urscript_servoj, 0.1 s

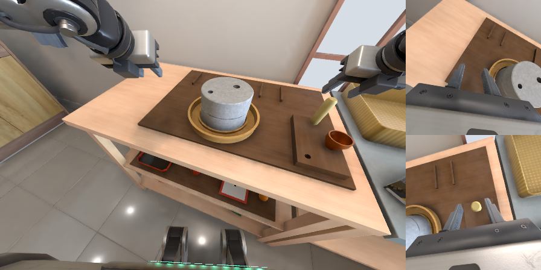R joints 138 74 -123 122 -103 78 65, 454 -344 152, 56 -15 -82, -29 -96 -2, 51. L joints 130 48 -111 126 -107 70 81, 472 157 184, 70 -4 -71, -2 -100 3, 40. Torso joints 269. Base. Camera 118 3 340, 66 3 -75, 4 -100 0
servoj([2.4142, 1.2876, -2.1454, 2.1360, -1.8019, 1.3649, 1.1350]) # right
rq_move(138) # right
servoj([2.2679, 0.8415, -1.9295, 2.1948, -1.8647, 1.2299, 1.4130]) # left
rq_move(162) # left
set_torso([0.269])
set_base([0.000, 0.000, 0.0000])

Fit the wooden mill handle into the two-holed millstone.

servoj([2.3228, 1.2907, -2.1545, 2.1484, -1.8896, 1.3250, 1.1802]) # right
set_base([0.000, 0.000, 0.0001])
